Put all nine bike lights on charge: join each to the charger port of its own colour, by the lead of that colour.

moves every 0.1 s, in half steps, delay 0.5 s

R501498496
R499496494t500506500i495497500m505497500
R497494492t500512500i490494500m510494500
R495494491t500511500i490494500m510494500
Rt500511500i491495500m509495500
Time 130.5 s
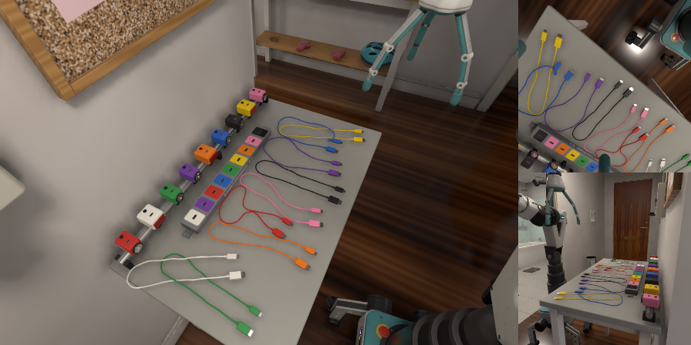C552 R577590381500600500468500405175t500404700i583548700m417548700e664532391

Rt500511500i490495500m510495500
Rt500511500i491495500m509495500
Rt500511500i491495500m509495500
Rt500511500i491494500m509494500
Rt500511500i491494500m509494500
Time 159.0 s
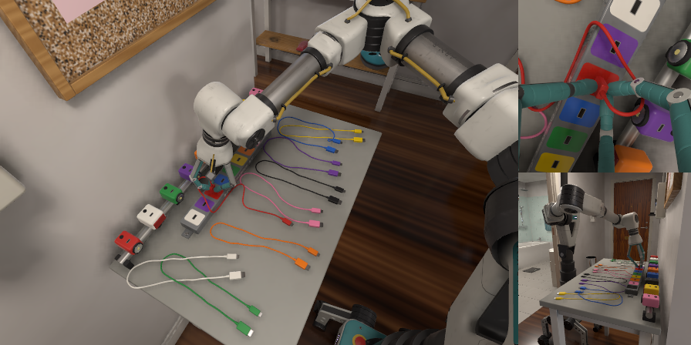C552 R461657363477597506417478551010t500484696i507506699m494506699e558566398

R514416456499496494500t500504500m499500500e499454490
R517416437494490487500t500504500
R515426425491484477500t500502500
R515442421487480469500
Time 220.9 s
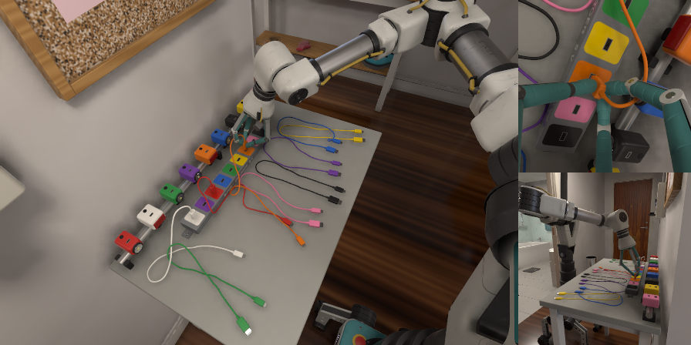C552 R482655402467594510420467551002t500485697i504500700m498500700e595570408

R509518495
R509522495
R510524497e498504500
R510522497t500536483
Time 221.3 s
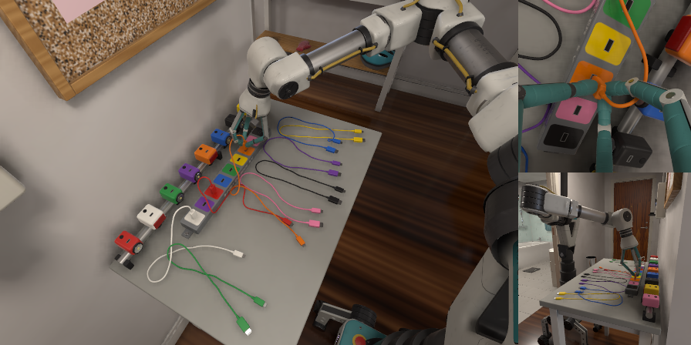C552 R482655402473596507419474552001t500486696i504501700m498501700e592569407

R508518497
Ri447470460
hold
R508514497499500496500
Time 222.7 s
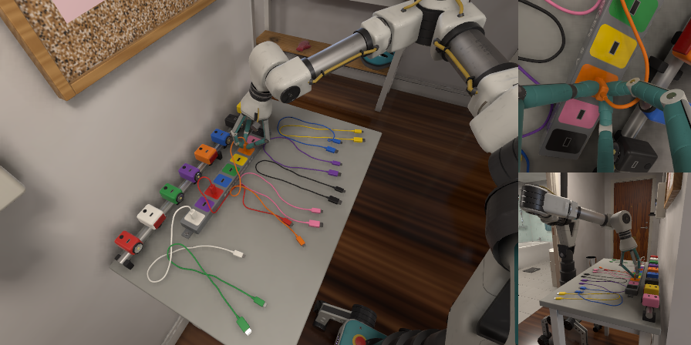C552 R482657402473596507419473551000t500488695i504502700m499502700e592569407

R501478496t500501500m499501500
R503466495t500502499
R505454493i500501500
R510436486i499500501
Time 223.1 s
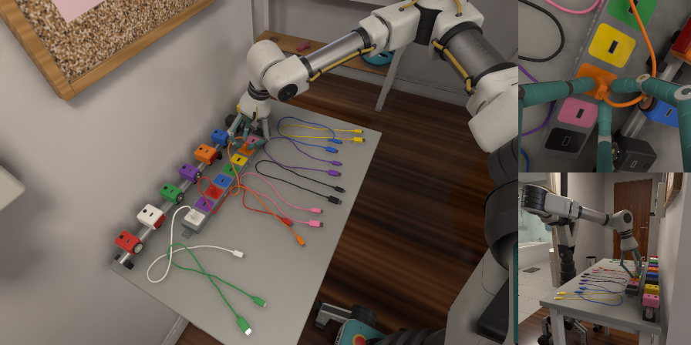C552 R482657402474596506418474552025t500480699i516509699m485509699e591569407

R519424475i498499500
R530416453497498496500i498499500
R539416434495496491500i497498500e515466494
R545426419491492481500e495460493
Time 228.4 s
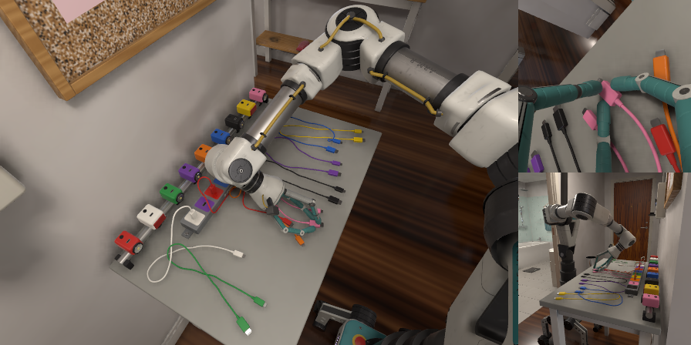C552 R529666338572568486433573513014t500491699i514506700m485507699e545572392

Rt500509496i484492494m515493494
Rt500507497
Rt500505498i484494494m515494495
hold
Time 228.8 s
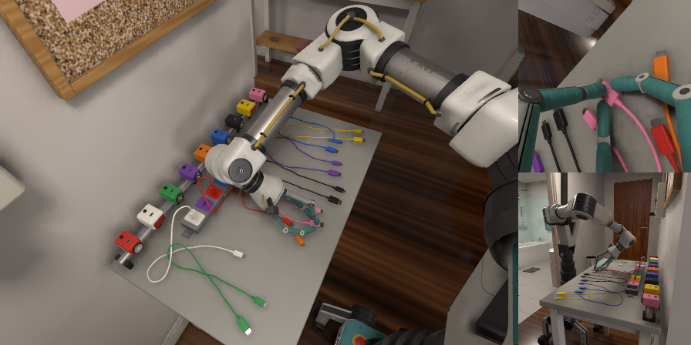C552 R529666338572568486433573513010t500496699i513506699m486507699e545572392

hold
hold
R500500498i484495494
hold
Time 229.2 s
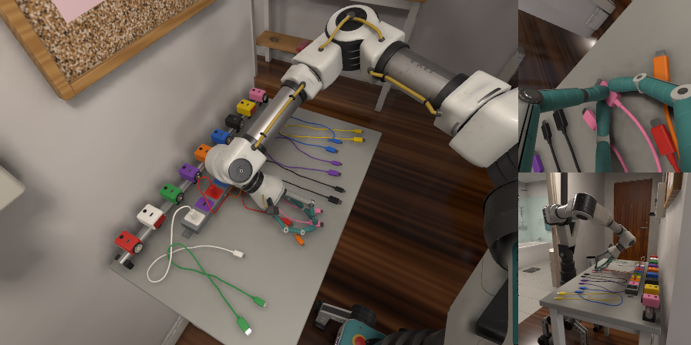C552 R529666338572568486433573513005t500499697i511504699m487505698e545572392

Rm516495494
hold
hold
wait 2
R502500498
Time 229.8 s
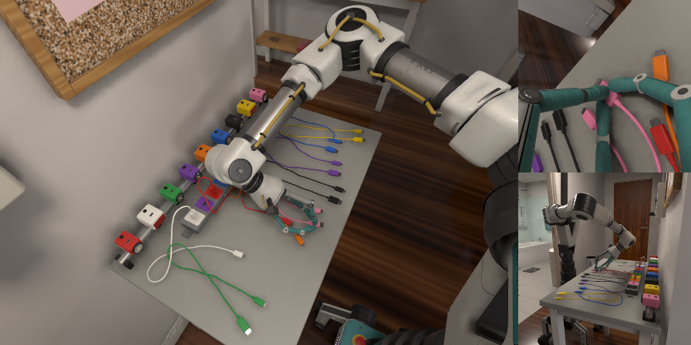C552 R529666338572568486433573513005t500499697i511505699m487505698e545573392

Ri483495494m516496495
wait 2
R502494498
R502488498i483496494m517497495
R502478498500500502500
R502466498501500506500t500504499m517496494
R502450500503502510500t500503499m517495493
R503436504504504514500
R501424508505504520500i482496494m517495494
R502416512506506525500e571440526
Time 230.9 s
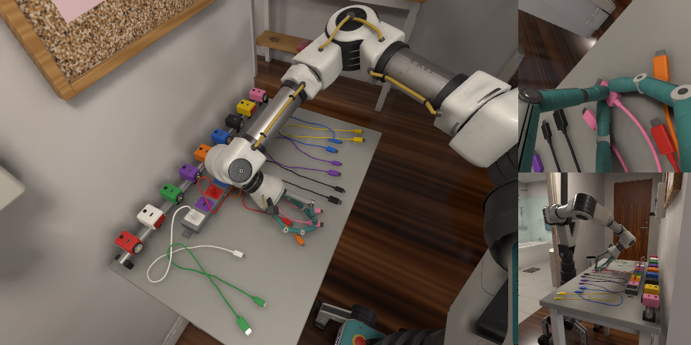C552 R529666338572568486433573513005t500500697i511505699m487506699e545572392

R501410518507508531500e585434528
R500406526509508535500
R497408535509508537500
R494412543512508539500t500502499i481497493
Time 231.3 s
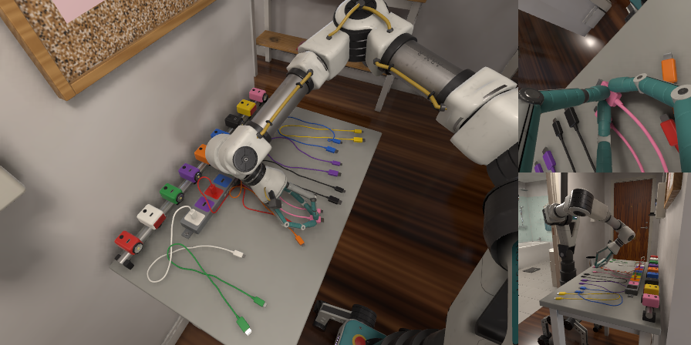C552 R529659339568572486430570515005t500500697i511505699m487507698e549567394

R493422551512510539500
R491430560514510538500i482497493
R486444569513510536500t500502500i482497494
R483454575513508536500
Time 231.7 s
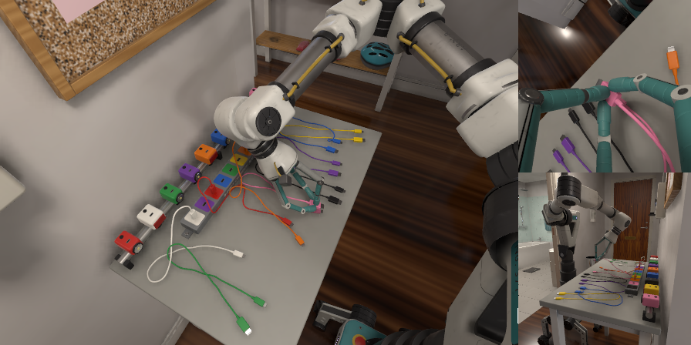C552 R528645342554583487420556520005t500500697i511505699m487507698e563556398

R481470580513508536500e597516512
R480482582516508538500e593528511
R478496582516510538500e586534508
R476508582516508538500
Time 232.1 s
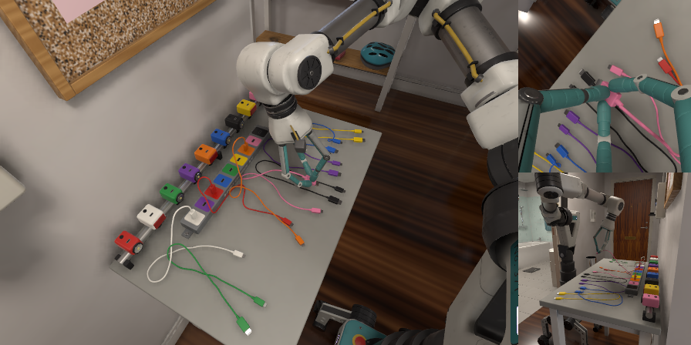C552 R525632351533594490410534528005t500500697i511505699m487507699e581551402

R472520583515508536500i481497493
R471530579517508536500
R467540578517510536500
R465546576517510536500t500501499
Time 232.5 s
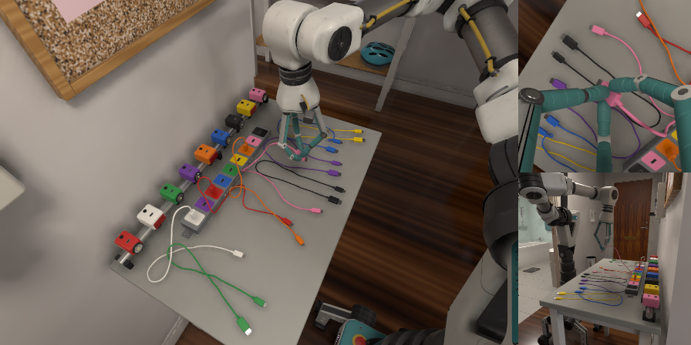C552 R521626365510599496407511534006t500500697i511505699m487507699e597553405

R464552572517508534500
R465556566519508534500t500501500
R469550551519508532500
R475542538516508530500
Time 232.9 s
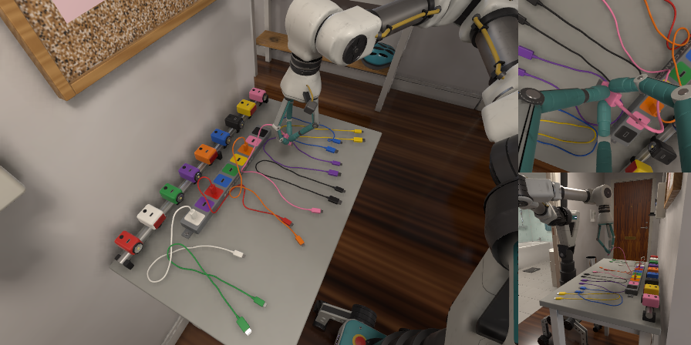C552 R514630380489599504409488539006t500500697i511505699m487507699e609561406

R483530525514506526500
R488520514511504523500
R493510507
hold
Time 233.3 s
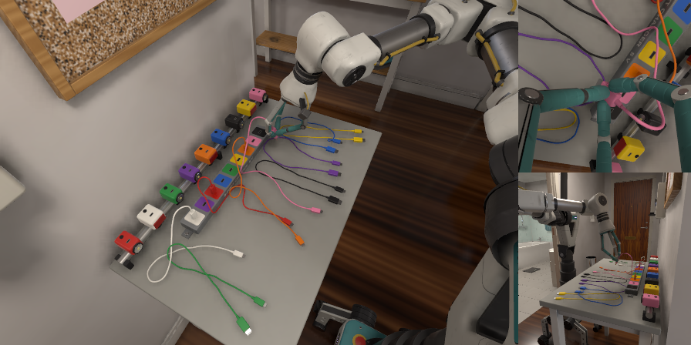C552 R506638394470594515415466541006t500499697i511505699m487507699e617570406

R500498498503500504500
hold
hold
hold
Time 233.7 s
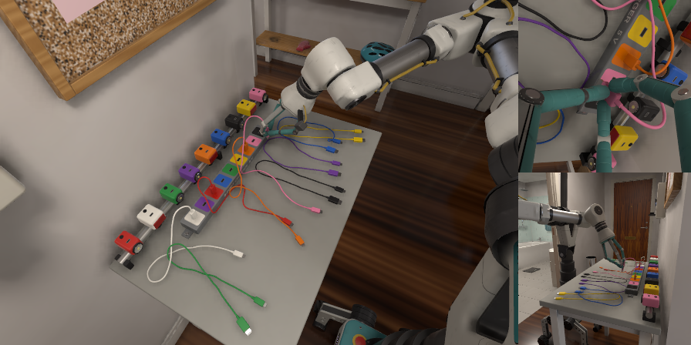C552 R502644401456587524424450541006t500499697i511505699m487507699e622575405

R500498498t500501500
R497500490
R491502479i481498493
R484514474503500504500
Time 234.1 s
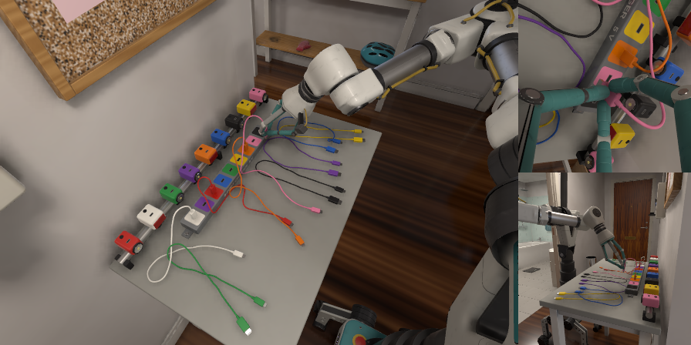C552 R501645401453585525426447540006t500499697i511505699m487507699e624576405

R482530476505500509500
R484548484509500517500
R487560492511500523500
R489560496514500524500m518496494
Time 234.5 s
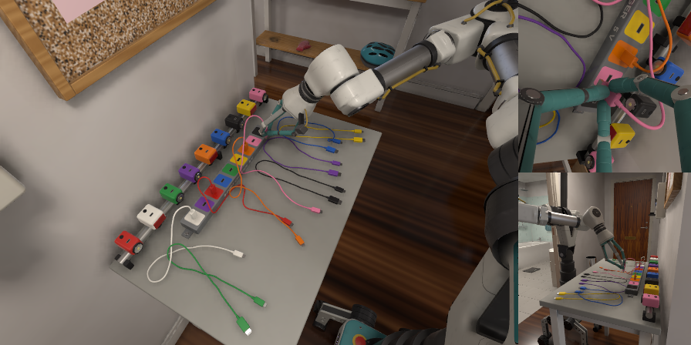C552 R501645401453585525426447541006t500499698i511505699m487507699e623576405

R492556499511500521500
R494546499508500515500
R494536501
R492524501503498504500
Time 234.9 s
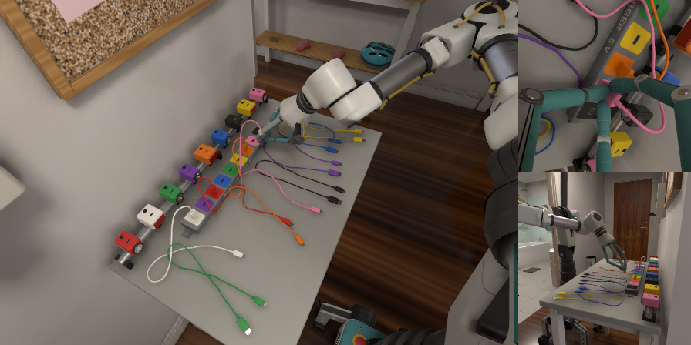C552 R498649398450582528428443539006t500499698i511506699m487507699e621577405

R490512501
R492504501
hold
hold
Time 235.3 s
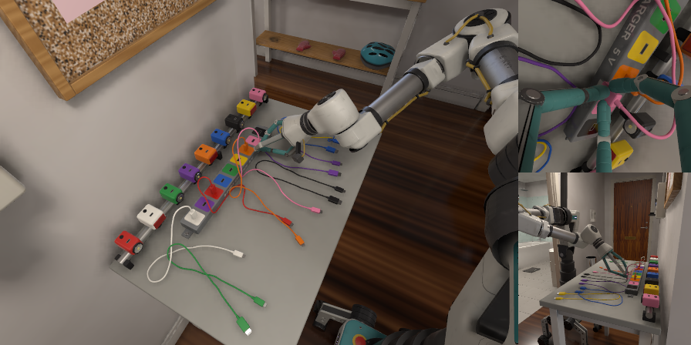C552 R496659398440573533436432536006t500499698i511506699m487507699e621582405

R494494501t500500499i486497495m514497495
R492492503t500501500i495499499m505499499
R490490503t500500501i500501500m500501500
R490488503t500499500i501502500m499502500
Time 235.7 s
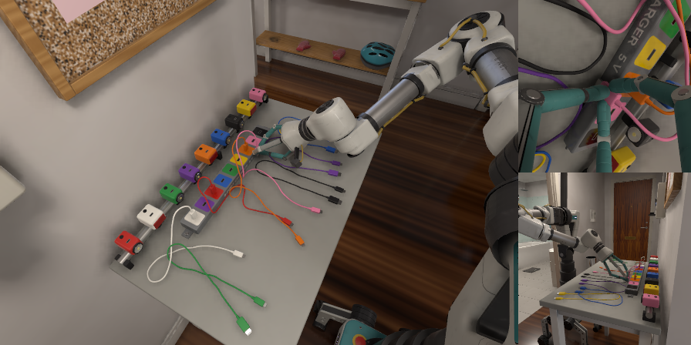C552 R494662399439572533437431534006t500499698i511506699m487506699e619583405

R487486506500500498500i501502500m499502500
R485486506497500496500t500500499i501502500m498502500
R483486509494502487500t500497500i504503500m496503500
R481488511489502479500t500492500m497503500
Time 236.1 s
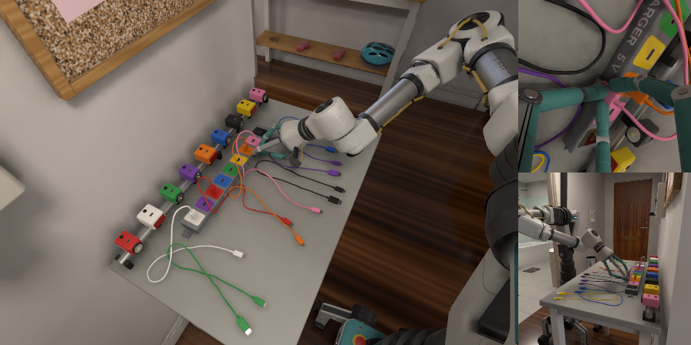C552 R494662399439572533437431534007t500498698i512505699m486505699e619583406

R477488511486500474500t500492500i502502500m499502500
R479490509486500472500t500498501i498499501m502500501
R486492504489500479500t500498501i496498501m503499501
Ri496498500m504498500
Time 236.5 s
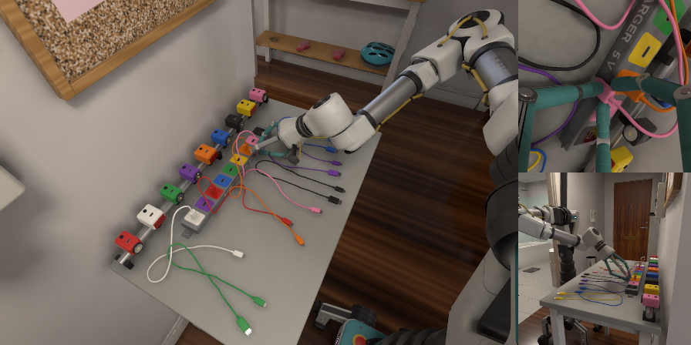C552 R493661399441574532435433535016t500491699i514507699m483508699e618583406

Ri495497500m505498500
Ri495497500m505498500
Ri495497500m504498500
Ri495497500m504497500
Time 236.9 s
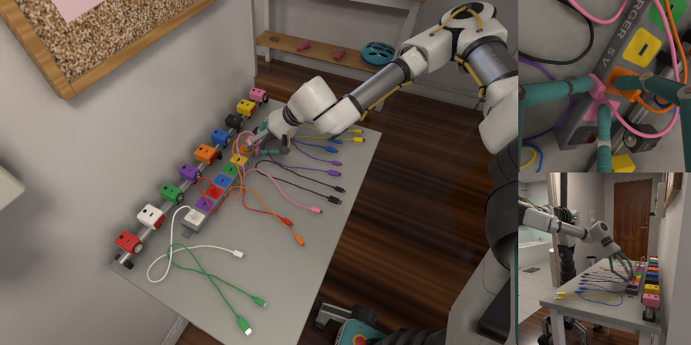C552 R491660401452584526426446540026t500480700i515509700m482510699e611579407

Ri495497500m504497500
Ri495498500m504497500
Rm505497500
Rm505498500
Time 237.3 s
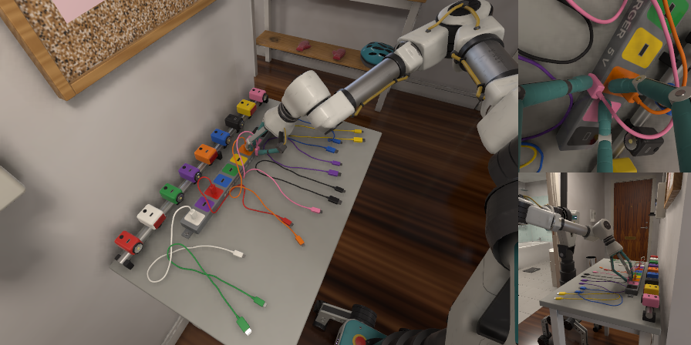C552 R490660401455586525425449541018t500479700i509505700m488507700e609577407

Rt500503499i497499499m502499499
Rt500509497i489494495m509495495
hold
hold
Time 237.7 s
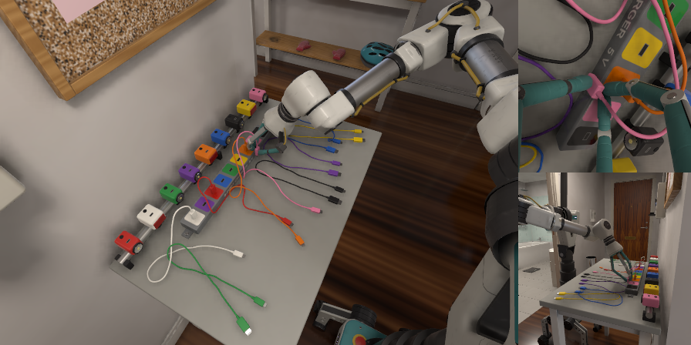C552 R490660401455586525425449541010t500479700i504502700m492504700e609577407

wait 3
R500496498
hold
R502494498
R508480497497500496500
R514462496495500491500
R517440504491500483500
R518428514489500477500t500507498e494458499
R515426532486500474500t500507498i489495495m510496496
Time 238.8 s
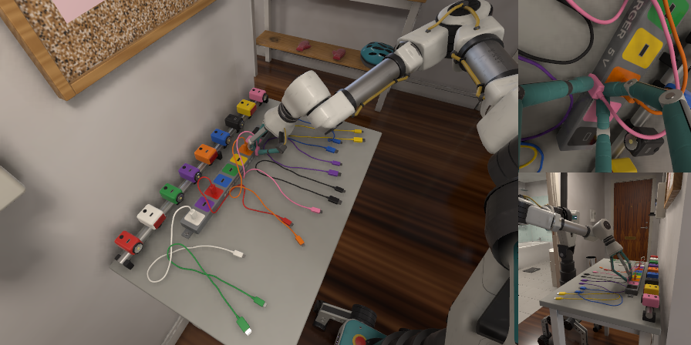C552 R491660401455586525425449541006t500480699i503500699m494501699e609577407

R507436549486500474500t500508498i487494495m512495496
R491462560484500474500t500509498i486493494m513494495
R475488562486500474500t500510497i485492493m514493494
R467512549489500479500t500512497i483491492m516493493
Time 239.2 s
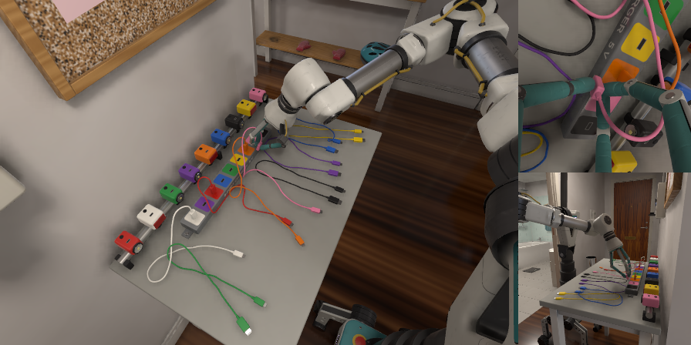C552 R493654401460589522422455543005t500482699i503500699m494502699e610575407

R470522531t500513496i482490491m517492492
R484520514t500513495i480490490m519491491
Rt500514495i479488489m520490490
Rt500515495i478488489m521489490
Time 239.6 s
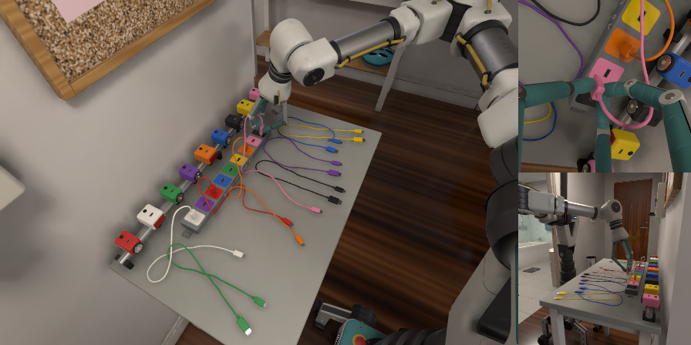C552 R494646409475596514416471546004t500483699i502500699m494501699e605568407

Rt500516495i476487488m523488489
Rt500517494i475486486m524488488
Rt500518494i474485486m525487488
Rt500519493i473485485m526486486
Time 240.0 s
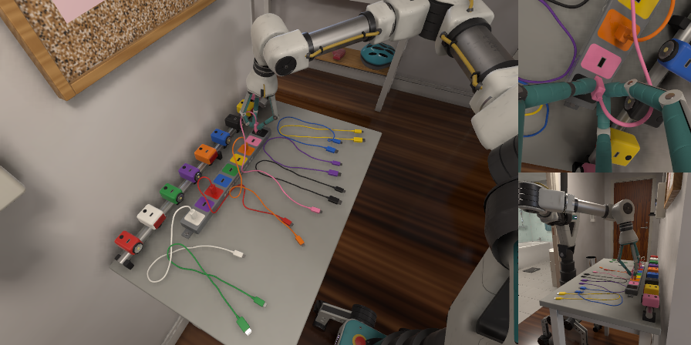C552 R490649415482598510414479547003t500484698i502501699m495502699e595567407

Rt500520493i471484484m528486486
Rt500521492i470483483m529485485
R501496496t500522492i469483482m530484484
Rt500523491i468482481m531484483
Rt500524491i467481480m532483482
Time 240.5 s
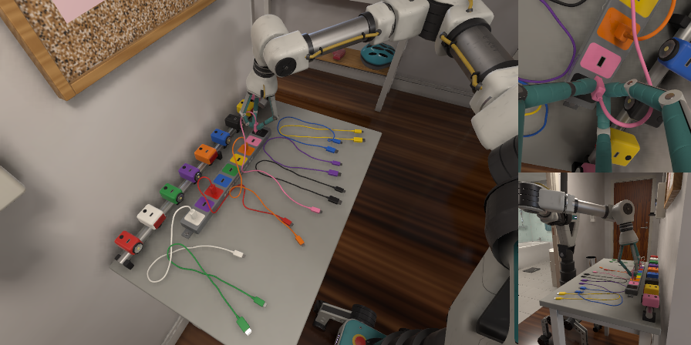C552 R490649415482598510414479547003t500484698i502501699m495501699e595567407

Rt500525490i466481479m533482481
R500496498t500526490i464480478m535482480
Rt500527489i463479477m536481479
R499498496t500528489i462478476m537480478
R497500490t500529488i461478475m538479477
R494504485502502498500i461478474m538479476
R489510479504502497500
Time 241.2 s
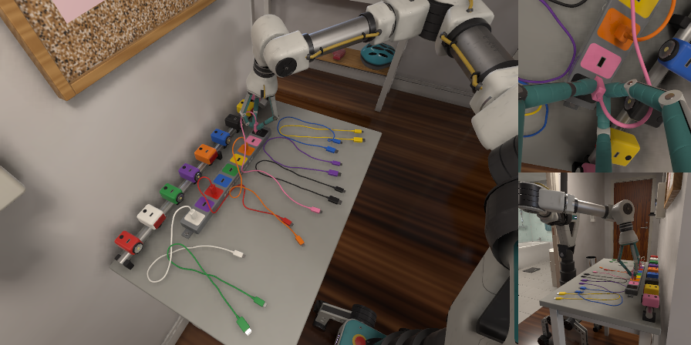C552 R490649415481598510414479547002t500485698i502501699m495501699e595567407

R487514478506502497500
R487518480506502497500e478500499
R492518485e482498499
R495514491504502497500
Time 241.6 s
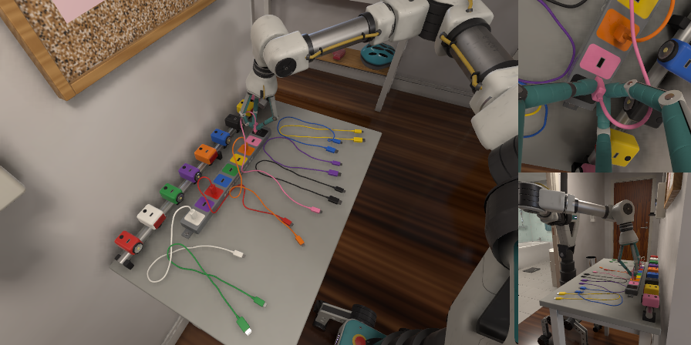C552 R490649415482598510414479547002t500485698i502501699m495501699e595567407

R497508494
R499506496
R500506500
hold
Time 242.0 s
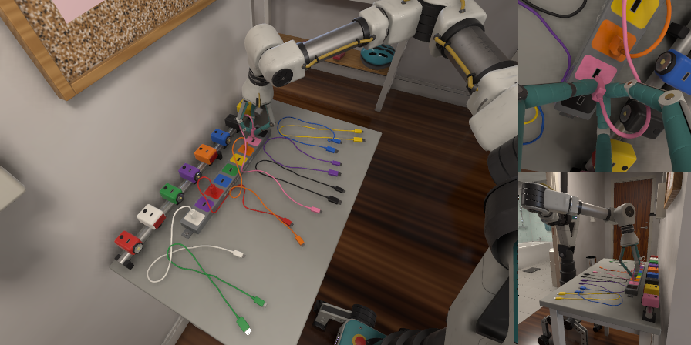C552 R488652412483598513415479548002t500485697i502501699m495501698e591567407

R502504500
R502504498
R502506498
hold
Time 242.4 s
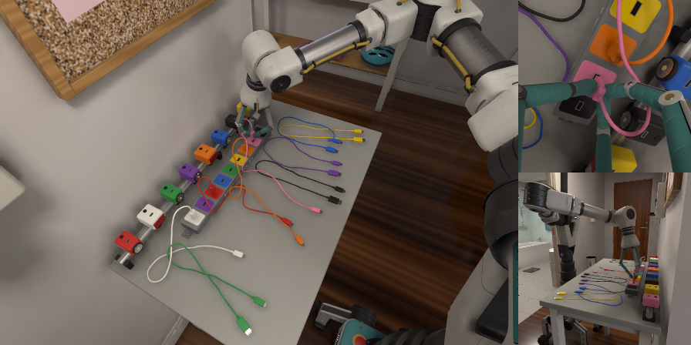C552 R487655411484598514415479548002t500485697i501501699m495501698e589566407

Ri461477474
hold
hold
Rt500537483i452472464m548474467
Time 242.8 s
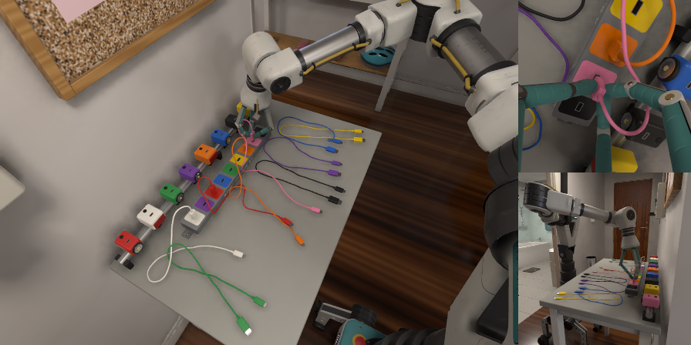C552 R487655411484598514415479548002t500485697i501501699m495501698e589567407

R503504495t500539481i450471461m550473464
R505508493
R507514493
R507518495
R509524495m550472463
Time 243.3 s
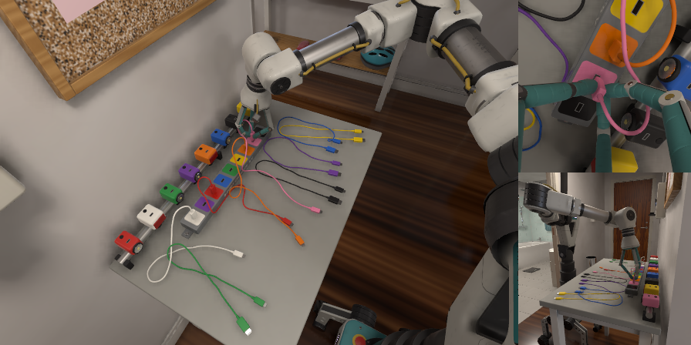C552 R487656411484598514415479548001t500486697i501501699m495501698e589567407

R509526495
R507526495
hold
R508520497
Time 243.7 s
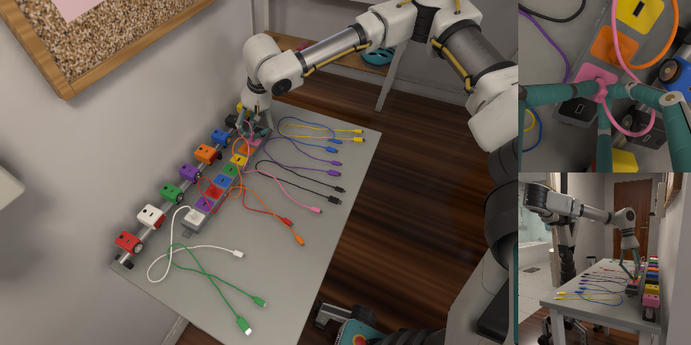C552 R487656411484598515415479548001t500488696i501502699m495503698e589567407

hold
hold
R502504498t500532486i455471466m545473469
R498496500t500516495i477484485m524485486
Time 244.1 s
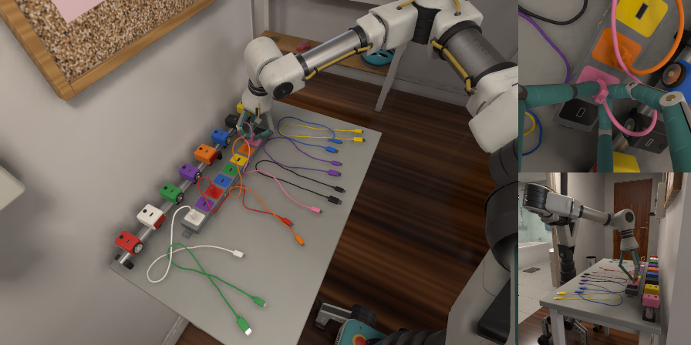C552 R488658411483597515415478548001t500489695i501503699m495503698e589568407

R496494501t500497502i506501497m497501498
R498494498t500491503i517508500m486508501
R500494498t500491503i517508501
R499492496t500493502i515508502
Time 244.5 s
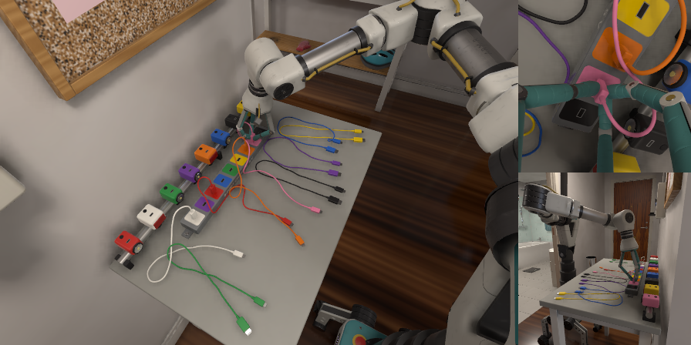C552 R488658411483597515415478548001t500489695i501503699m495503698e590568407

R501486496t500499500i509505501
R501478496t500501500i506503501
R503466495
R505454493i501500501
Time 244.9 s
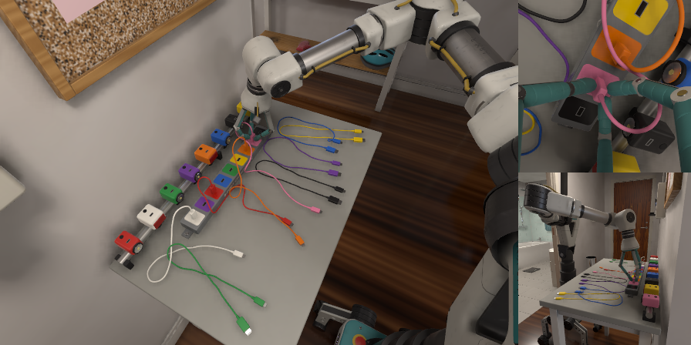C552 R487658411485598514415479548019t500481699i512507698m487508698e589568407

R510438488i500500501
R519428479i498499500e520476499
R531418463497500496500i497498500e528470496
R543416447495500493500i496498499e528470496
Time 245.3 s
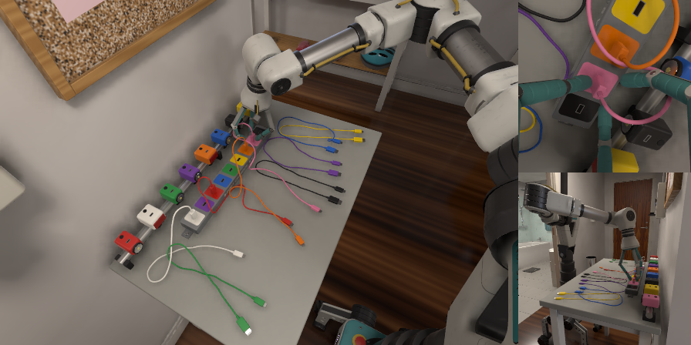C552 R487656411484598514415479548034t500478700i523513700m482511699e589568407

R551424434489500483500e516472496
R556438427484500476500e499470494
R557452423481500468500
R557462419479500467500
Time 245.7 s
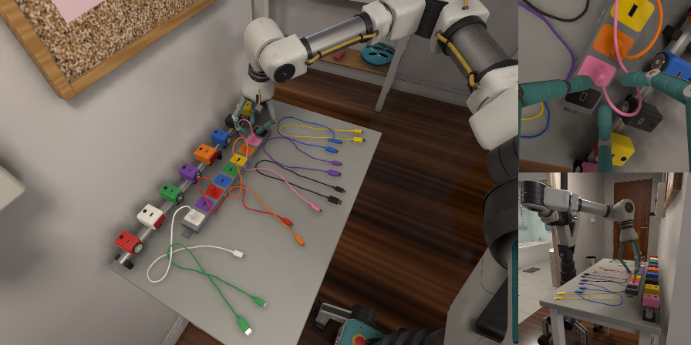C552 R489646409484598514415479548033t500478700i522513700m482511699e592565407

R559470419479500467500
R561478418479500467500
R563486418479500467500
R563494418479500467500e485488496
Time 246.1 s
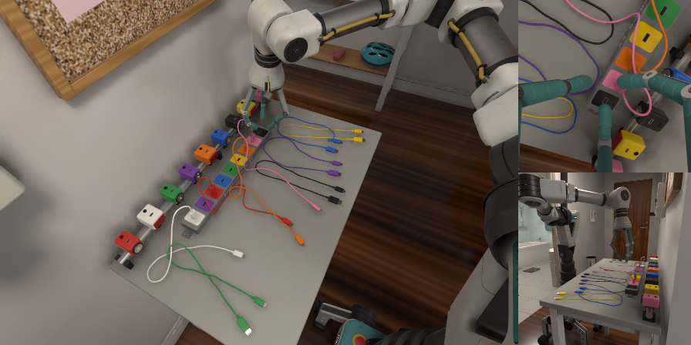C552 R499634398493599508413490549031t500478700i519511699m482511699e595559406

R563502418479500467500
R563508418479500467500
R563516418479500467500
R563524420479500467500
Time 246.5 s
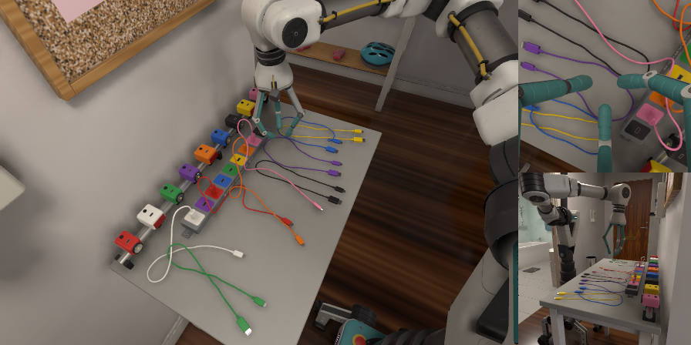C552 R510629384513599497414513549031t500478700i519511699m482511699e591555405

R564534424479500467500
R562544428479502467500e480524503
R560556437479502469500e474528504
R554564444481500468500
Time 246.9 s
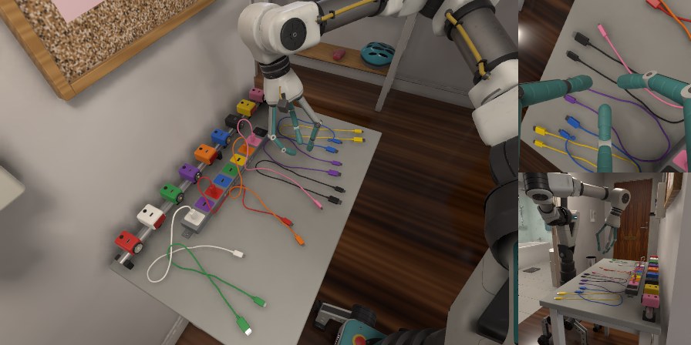C552 R522629370531594485418535546031t500478700i519511699m482511699e588554404

R546570455482500472500
R538572468484500476500
R528564482489500483500
R519552489492500489500
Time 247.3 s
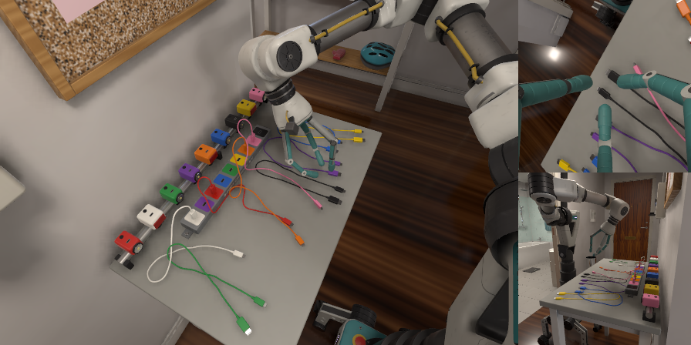C552 R535635357549583474427555541031t500478700i519511699m482511699e585556404

R511530494
R506514497
hold
hold
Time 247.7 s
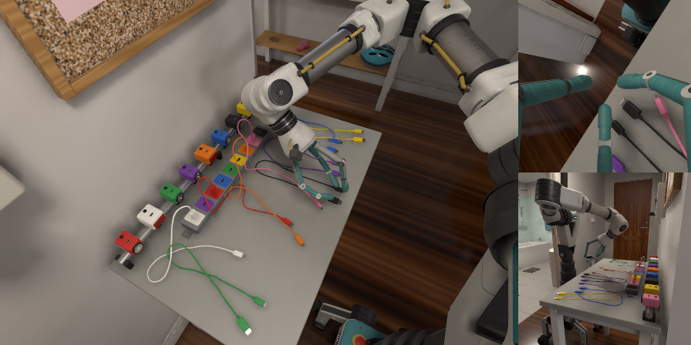C552 R543646349562571466438570534031t500478700i519511699m482511699e579562405

hold
R501502506t500502500i498499500m502499500
R500510514t500504499i495497499m505497499
R501520524t500502500i498499500m501499500
